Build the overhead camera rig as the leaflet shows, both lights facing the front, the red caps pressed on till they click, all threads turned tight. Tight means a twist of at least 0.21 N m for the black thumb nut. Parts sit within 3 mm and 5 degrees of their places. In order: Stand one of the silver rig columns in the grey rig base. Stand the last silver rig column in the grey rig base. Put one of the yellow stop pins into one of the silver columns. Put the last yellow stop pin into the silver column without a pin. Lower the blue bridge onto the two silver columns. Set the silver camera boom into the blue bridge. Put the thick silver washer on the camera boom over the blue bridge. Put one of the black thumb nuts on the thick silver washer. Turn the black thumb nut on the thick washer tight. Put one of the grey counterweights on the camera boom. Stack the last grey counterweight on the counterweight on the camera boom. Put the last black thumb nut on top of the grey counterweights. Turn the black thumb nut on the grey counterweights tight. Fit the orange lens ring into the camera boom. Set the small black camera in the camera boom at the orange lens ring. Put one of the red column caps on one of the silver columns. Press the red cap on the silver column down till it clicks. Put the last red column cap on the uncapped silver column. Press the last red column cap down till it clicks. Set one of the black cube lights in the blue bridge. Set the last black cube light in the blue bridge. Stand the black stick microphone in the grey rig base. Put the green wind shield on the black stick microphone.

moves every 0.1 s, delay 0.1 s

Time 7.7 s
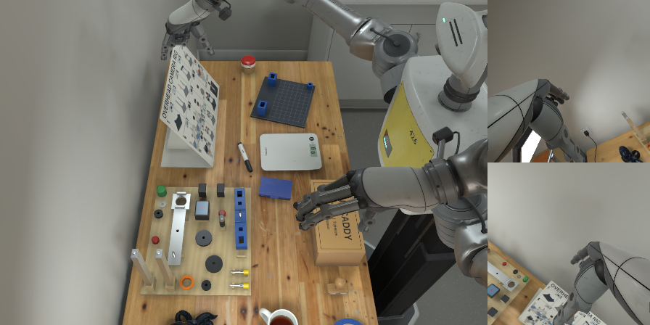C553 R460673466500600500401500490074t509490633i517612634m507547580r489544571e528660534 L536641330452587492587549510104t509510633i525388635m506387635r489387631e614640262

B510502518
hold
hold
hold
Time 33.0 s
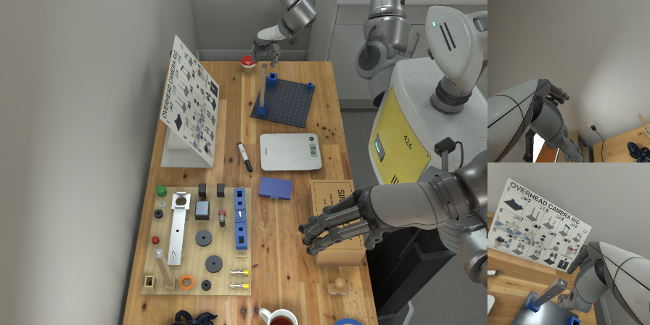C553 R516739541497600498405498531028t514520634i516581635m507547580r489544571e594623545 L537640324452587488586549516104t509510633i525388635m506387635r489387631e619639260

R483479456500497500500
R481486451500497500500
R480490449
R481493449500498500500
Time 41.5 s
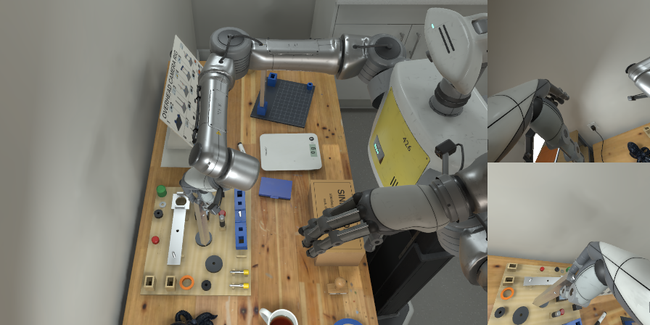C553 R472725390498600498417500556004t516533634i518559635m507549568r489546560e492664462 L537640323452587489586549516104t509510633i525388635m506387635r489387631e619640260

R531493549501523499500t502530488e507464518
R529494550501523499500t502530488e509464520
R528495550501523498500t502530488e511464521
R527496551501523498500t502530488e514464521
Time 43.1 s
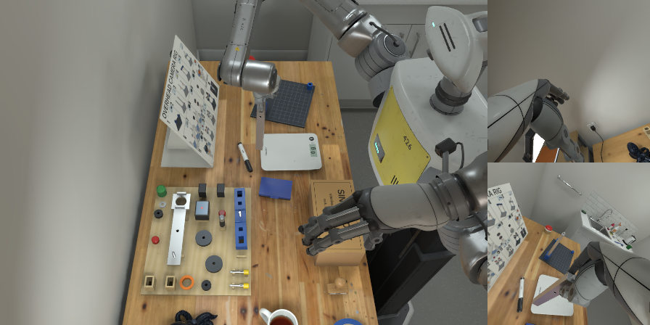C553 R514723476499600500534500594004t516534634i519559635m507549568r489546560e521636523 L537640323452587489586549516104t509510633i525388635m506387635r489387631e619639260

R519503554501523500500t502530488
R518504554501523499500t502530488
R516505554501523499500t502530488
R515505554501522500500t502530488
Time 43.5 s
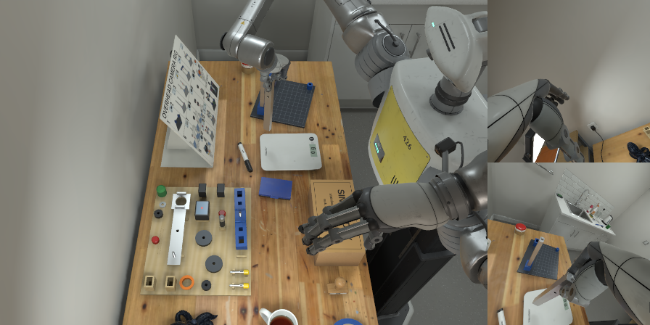C553 R521725499500600500563500578004t516534634i519559635m507549568r489546560e543641543 L537640324452587489586549516104t509510633i525388635m506387635r489387631e620639260

R515505555501522500500t502530488
R514505555501523500500t502530488
R513505555502523500500t502530488
R511506555502523500500t502530488
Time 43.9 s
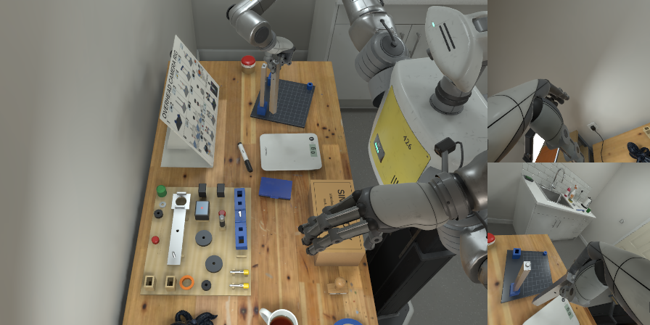C553 R527727522500600500585499553004t516534634i519559635m507549568r489546560e566646553 L537640324452587489586549516104t509510633i525388635m506387635r489387631e620639260

R510506555501522500500t502530488
R508506555501522500500t502530488
R506506555501522500500t502530488
R504506556502522500500t502530488
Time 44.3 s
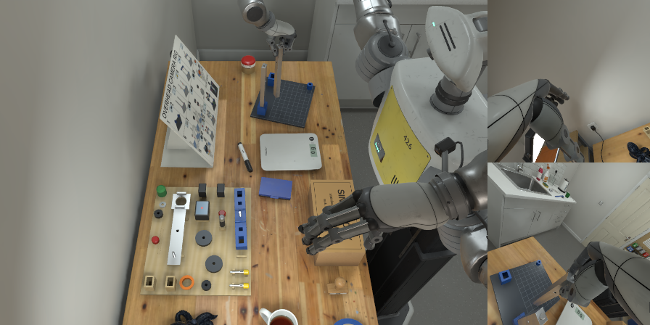C553 R531730545501600500597499523004t516534634i519559635m507549568r489546560e579648556 L537640324452587489586549516104t509510633i525388635m506387635r489387631e620639260

R502506556502522500500t503530488
R497507555501522501500t503530488
R494507552501521501500t503530488
R494508539502516501500t503530488
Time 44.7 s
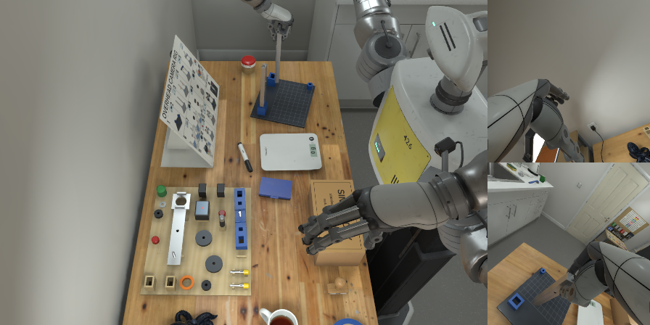C553 R531734569502600500599498490004t516534634i519559635m507549568r489546560e577648556 L537640324452587489586549516104t509510633i525388635m506387635r489387631e620639260

R496510523502510501500t503530488i504473487
R499507510t503530488
Rt503530488
Rt503530488i505473486
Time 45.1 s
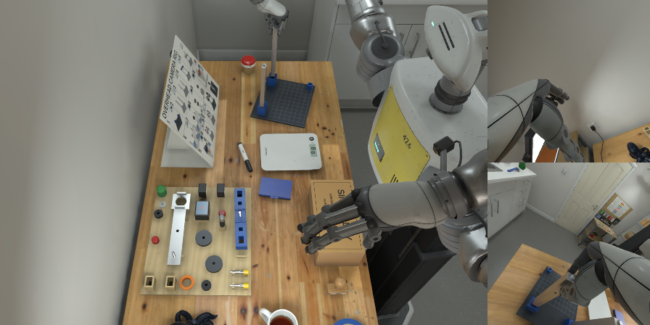C553 R528738581502600500596498473004t516534634i518559635m507549568r489546560e570650555 L536640324452587489586549516104t509510633i525388635m506387635r489387631e620639260

Rt503530488
R500498499501500500500t503530488
Rt503530488
R501499498500501500500t503530488
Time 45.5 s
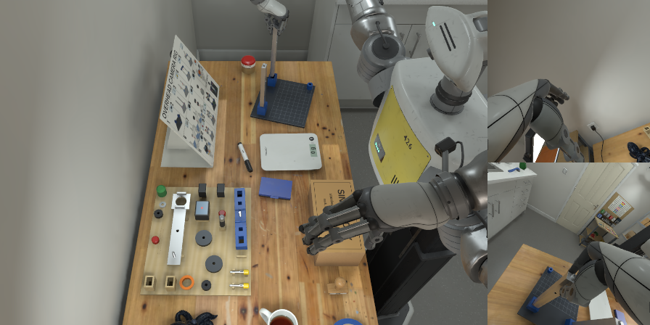C553 R529738581502600501596499473004t516534634i517559635m507549568r489546560e570650555 L537640324452587489586549516104t509510633i525388635m506387635r489387631e620639260

R502498496499503499500t502530488
R502498496499504499500t502530488
R501498497500503500500t502530488
Rt502530488
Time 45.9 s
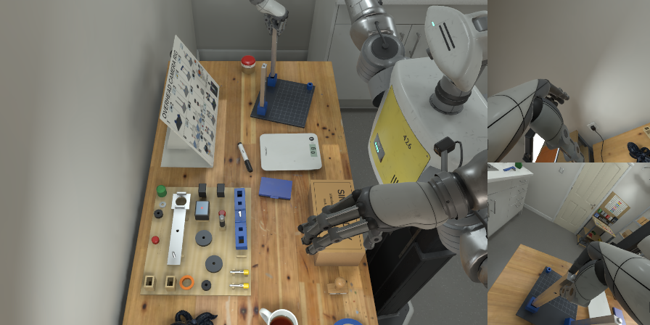C553 R528738580503600500595497470004t516534634i517559635m507549568r489546560e569650555 L537640324452587489586549516104t509510633i525388635m506387635r489387631e620639260

Rt502530488
Rt502530488
Rt502530488
Rt502530488
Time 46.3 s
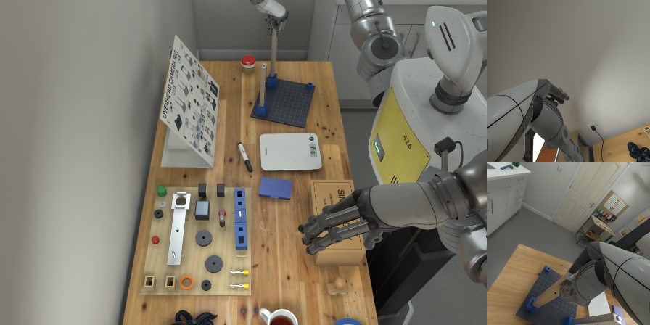C553 R528738580503600500595498469004t516534634i517559635m507549568r489546560e569650555 L537640324452587489586549516104t509510633i525388635m506387635r489387631e620639260

R503498498t502530488
R503498497t502530488
Rt502530488
Rt502530488
Rt502530488
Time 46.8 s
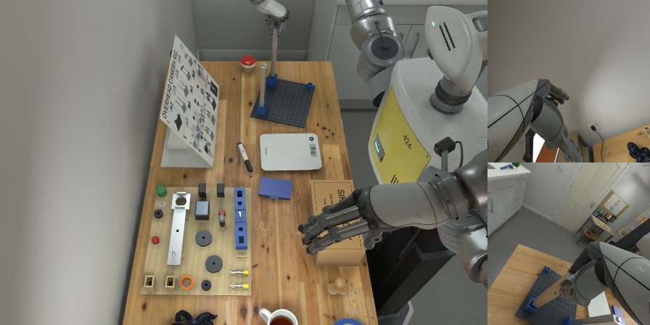C553 R529738579503600500595498469004t516534634i517559635m507549568r489546560e570650556 L537640324452587489586549516104t509510633i525388635m506387635r489387631e620639260

Rt502530488
R501500501t502530488
R502501502t502530488
Rt502530487
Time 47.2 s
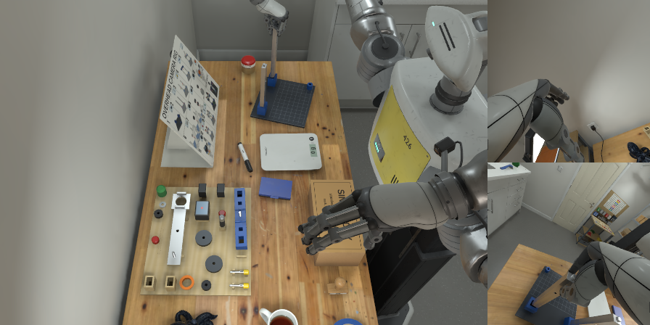C553 R529738579503600500595498469004t516534634i517559635m507549568r489546560e570650555 L537640324452587489586549516104t509510633i525388635m506387635r489387631e620639260

R502499500t501530487
Rt501530488
Rt501530488
Rt501530488
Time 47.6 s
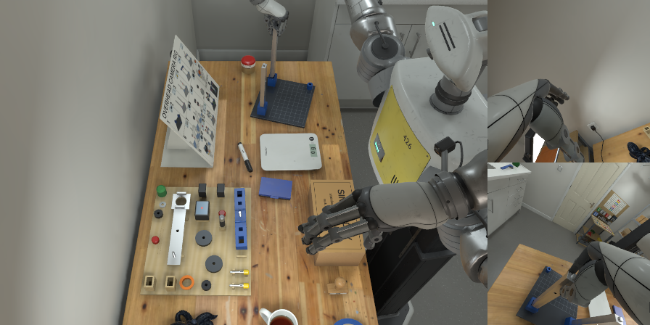C553 R529738580503600500595498469004t516534633i517560635m507549568r489546560e569650555 L537640324452587489586549516104t509510633i525388635m506387635r489387631e620639260

R502500499t501530488
R503502500t501530488
R503504500t501530488
R502504499t501530488
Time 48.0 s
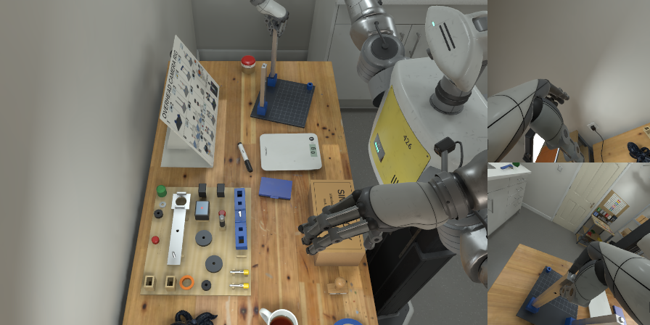C553 R529739580503600500595498469004t516534634i517560635m507549568r489546560e569650555 L537640324452587489586549516104t509510633i525388635m506387635r489387631e620639260

R501504499t501530488
R501504499t501530488
R501504499t501530488
R501504499t501530488
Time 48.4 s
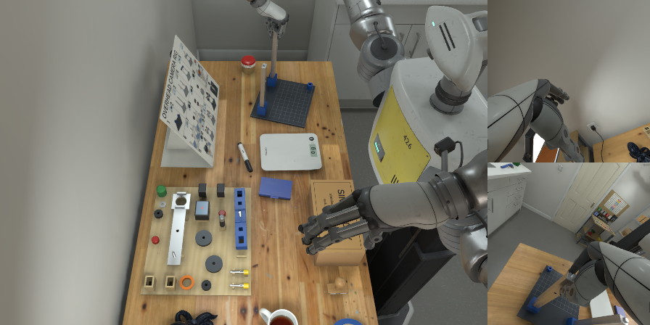C553 R529742580503600500595498469004t516534634i517560635m507549568r489546560e568650555 L537640324452587489586549516104t509510633i525388635m506387635r489387631e620639260

R501504499t501530488
R501504499t501530488
R501504499t501530488
R501504499t500530488
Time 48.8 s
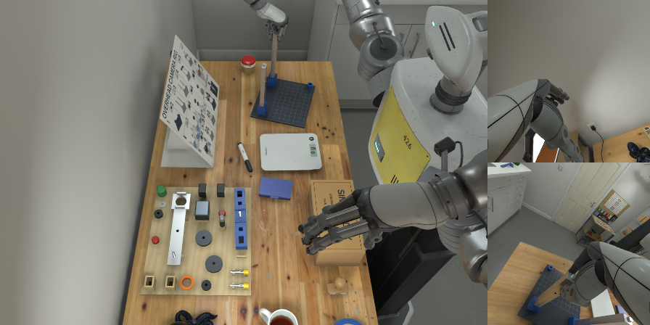C553 R529744580503600500595497469004t516534634i517559635m507549568r489546560e567651555 L537640324452587489586549516104t509510633i525388635m506387635r489387631e620639260

R501504499t500530488
R501504499t500530488
R501504499t500530488
R501504499t500530488
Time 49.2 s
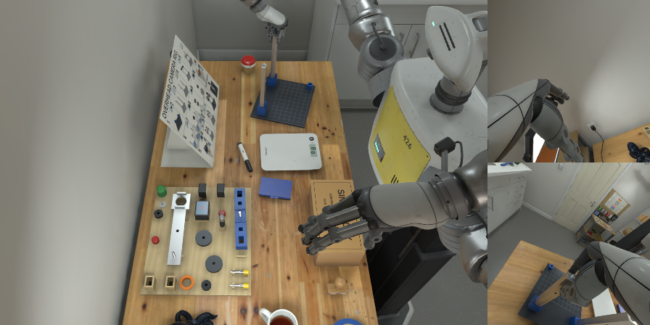C553 R529747580503600500595498469004t516534634i517559635m507549568r489546560e565652555 L537640324452587489586549516104t509510633i525388635m506387635r489387631e620639260

R501504499t500530488
R501504499t500530488
R502504499t500530488
R502504499t500530488
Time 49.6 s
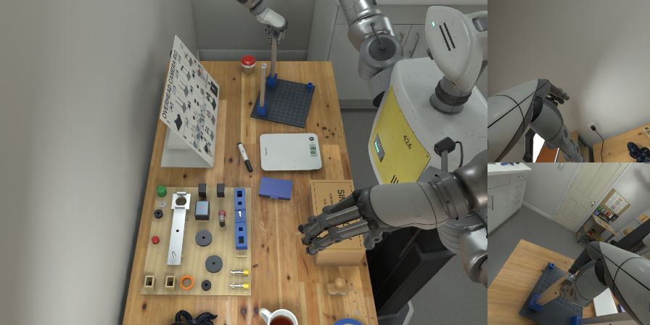C553 R529749580503600500595497469004t516534634i517559635m507549568r489546560e564653555 L537640324452587489586549516104t509510633i525388635m506387635r489387631e620639260

R501498499t500530488i505473486
R501498499t500530488i505473487
Rt500530488i505473486
Rt500530488
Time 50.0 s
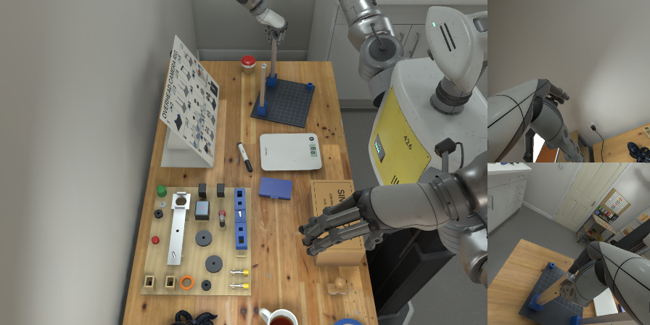C553 R529749580503600500595498469004t516534634i518559635m507549568r489546560e564653555 L537640324452587489586549516104t509510633i525388635m506387635r489387631e620639260

Rt500530488
Rt500530488
Rt499526491i503475488
Rt499513496i501488495
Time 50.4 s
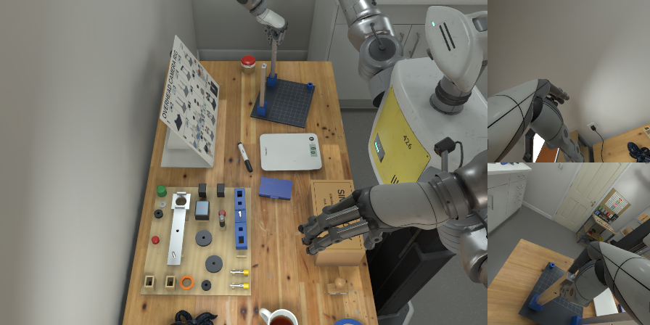C553 R529749580503600500595498469004t516534634i519559635m507549568r489546560e564653555 L537640324452587489586549516104t509510633i525388635m506387635r489387631e620639260

Rt500499500i499500500
Ri499501500
hold
Rt500500499i500501500
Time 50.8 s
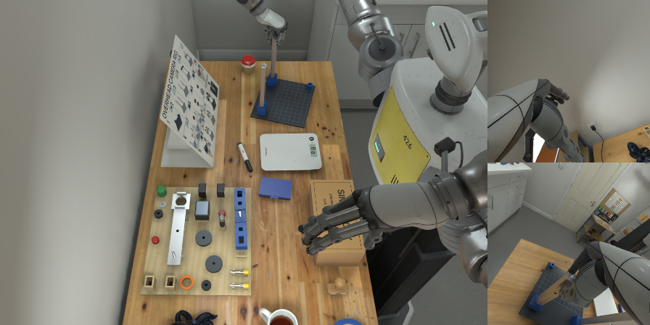C553 R529749580503600500595498469007t515532634i518561636m507549568r489546560e564653555 L537640324452587489586549516104t509510633i525388635m506387635r489387631e620639260

Rt500499500i500501500
Rt499495500i499507500m500500502r500499502
Rt499492500i499514499r500499505
Rt499490500i499515499m500499507r500497507
Rt498490500i499513500m500499504r500498507
Rt499494500m500499508r500499506
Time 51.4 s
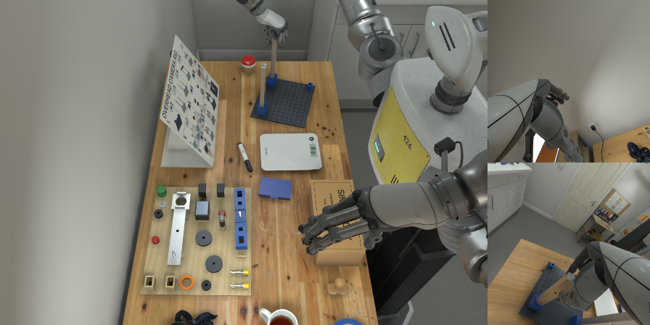C553 R529749580503600500595498469021t514524634i517574635m507548571r489545564e564653555 L537640324452587489586549516104t509510633i525388635m506387635r489387631e620639260

Rt500498500m500500502r500500504
Rt500501500m499500506
Ri500501500r500500501
R502491499
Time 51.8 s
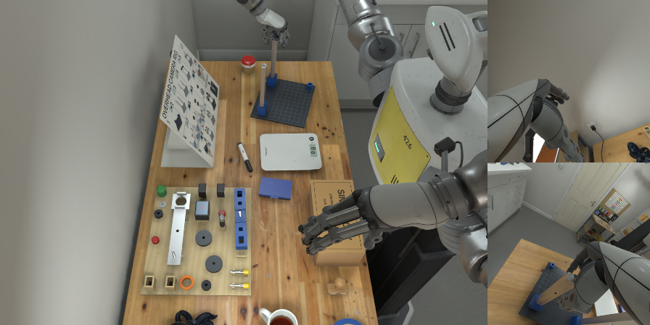C553 R529749580503600500595498469029t513519634i517581635m507547577r489544571e564653555 L537640324452587489586549516104t509510633i525388635m506387635r489387631e620639260

R502481499m500500502
R501472495500499500500
R499466488500497500500
R498469473499494500500
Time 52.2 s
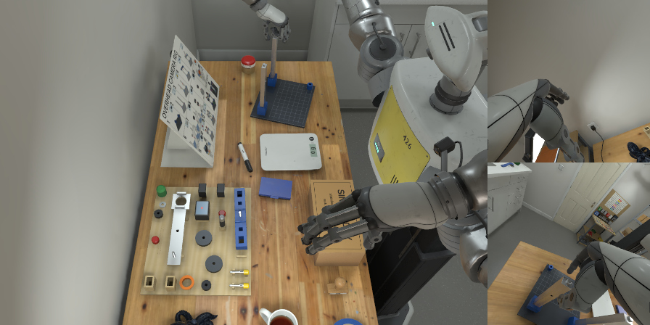C553 R529743580502600500595498470029t514520634i517582635m506547580r489544571e568651555 L537640324452587488586549516104t509510633i525388635m506387635r489387631e620639260

R496476458499490501500
R494482449499487501500
R493486445498486501500
R493491444498487501500
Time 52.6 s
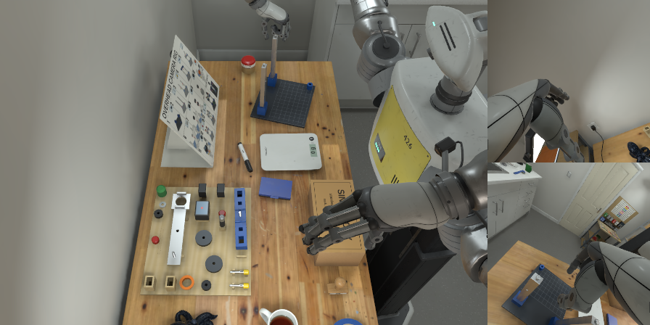C553 R527732564501600500599499483029t514520634i517582635m506547580r489544571e575648556 L537640324452587488586549516104t509510633i525388635m506387635r489387631e620639260

R494495444498487501500
R495499444498486501500
R494502444498486501500
R494505444498487501500
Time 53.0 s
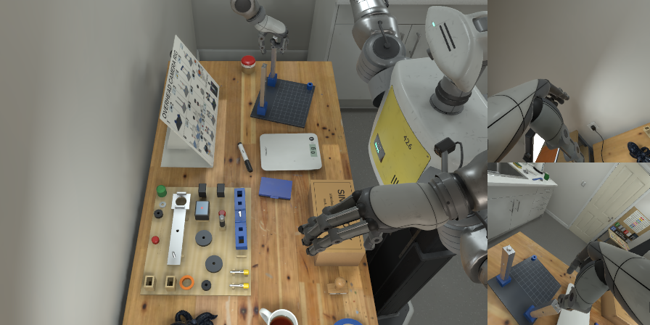C553 R524730541499600499600501503029t514520634i517582635m506547580r489544571e573647555 L537640324452587488586549516104t509510633i525388635m506387635r489387631e620639260

R494508444497487501500
R494511445497487501500
R495513446498487501500
R495514446498486501500e454504484
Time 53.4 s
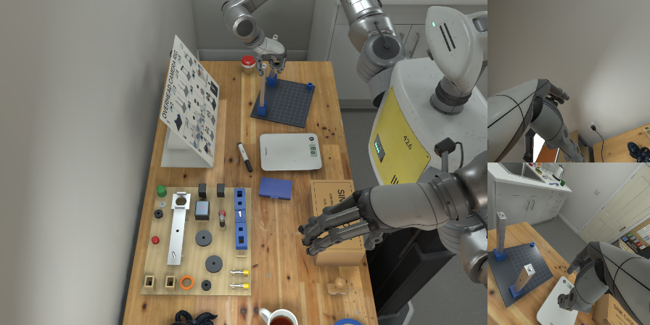C553 R521733518497600497597503522029t514520634i517582635m506547580r489544571e560648553 L537640324452587488586549516104t509510633i525388635m506387635r489387631e620639260

R495516446498486501500e451505480
R494517446498486501500e449507476
R495519447497487501500e449511472
R495519448497487501500
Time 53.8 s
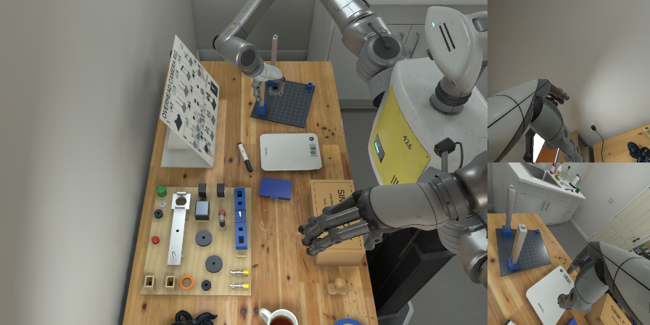C553 R518740496497600495591505542029t514520634i517582635m506547580r489544571e540651544 L537640324452587488586549516104t509510633i525388635m506387635r489387631e620639260

R495520448498486501500
R495521449498486502500
R495522449498487502500
R495522450498487502500e459517454
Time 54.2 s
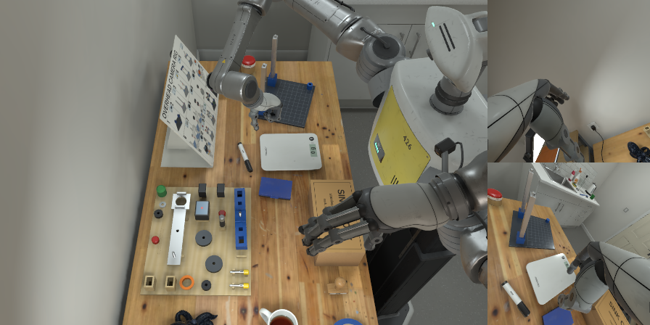C553 R515749474497600492581507559029t514520634i517582635m506547580r489544571e519657529 L537640323452587488586549516104t509510633i525388635m506387635r489387631e620639260

R495522451498487501500e462517450
R495522451498487501500
R496522451498486502500
R495522451498486502500
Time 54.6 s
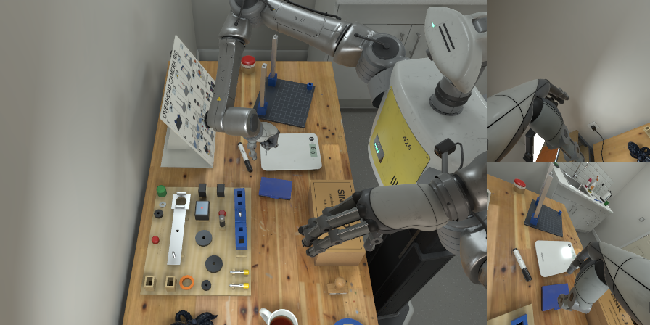C553 R512759452497599490568509573029t514520634i517582635m506547580r489544571e502665508 L537640323452587488586549516104t509510633i525388635m506387635r489387631e621639260

R495522451498486502500
R495522451498487502500
R494521451497487502500
R494520451497486502500
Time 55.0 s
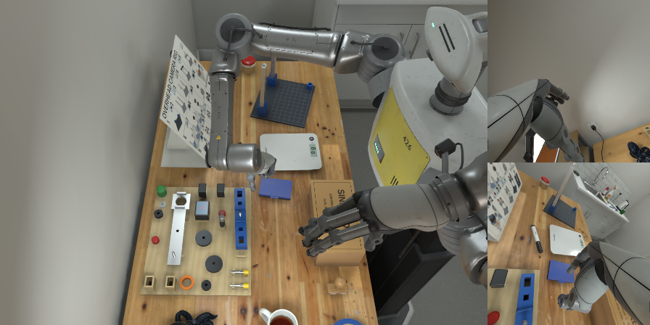C553 R510769431497599488552512585029t514520634i517582635m506547580r489544571e494675485 L537640323452587488586549516104t509510633i525388635m506387635r489387631e621639260

R494520451498486502500e495514446
R494520452498487502500
R494518451498487502500
R494516450498486503500
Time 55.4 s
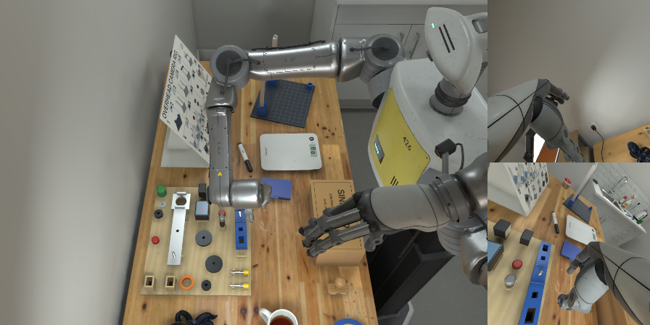C553 R507778409498599485534515593029t514520634i517582635m506547580r489544571e492682462 L537640323452587489586549516104t509510633i525388635m506387635r489387631e620639260

R493515450498486503500
R493514449498487502500
R493512449498487502500
R494508456498488503500
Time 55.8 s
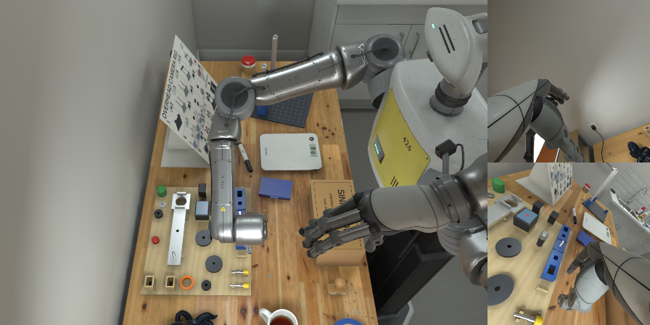C553 R504785387500599483514517598029t514520634i517582635m506547580r489544571e495688440 L537641323452587489586549516104t509510633i525388635m506387635r489387631e620639260

R495505467498491502500
R497502482498495502500
R499500495
hold
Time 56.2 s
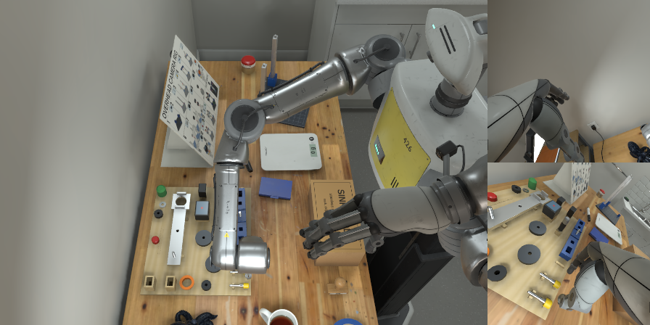C553 R502788371500598482501518598029t514520634i517582635m506547580r489544571e501691427 L537641322452587489586549516104t509510633i525388635m506387635r489387631e620639260

R500499502
hold
R500504502t501503500i500496500
R500510504t501504500i500495500
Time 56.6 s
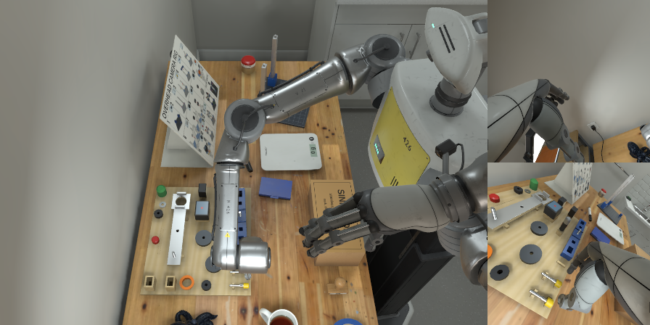C553 R502788371500598481500519598029t514520634i517582635m506547580r489544571e501691427 L537641323452587489586549516104t509510633i525388635m506387635r489387631e620639260

R500514504
R500515504t501503501i500495500
R501514503t500503501i499495500
R501512502t500503500i499495500
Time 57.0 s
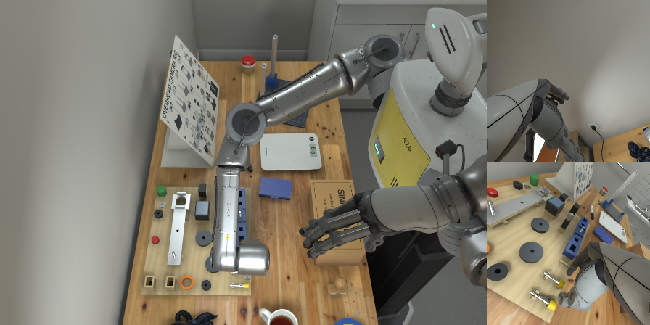C553 R502793372500598481501519598022t514524634i517577635m507547580r489544571e501695427 L537641323452587489586549516104t509510633i525388635m506387635r489387631e620639260

R501509501t501505500i500495500
R501507501t501505500i500494500
R501504501t501504500i501494500
Rt501505500i500494500
